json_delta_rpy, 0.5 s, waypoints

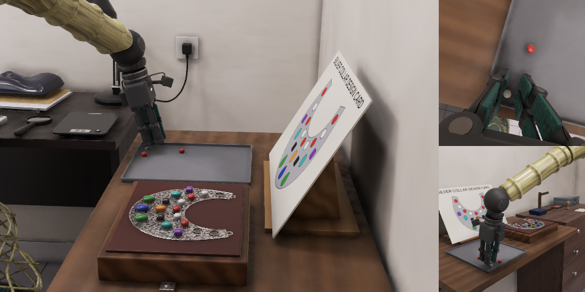R 646 38 882, 25 4 -97, 17 -99 0, 21. Base. Camera 1123 -1292 1380, -21 91 -35, 97 23 1

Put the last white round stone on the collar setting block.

{"arm": {"position": {"x": -0.4, "y": 1.0, "z": -9.8}}}
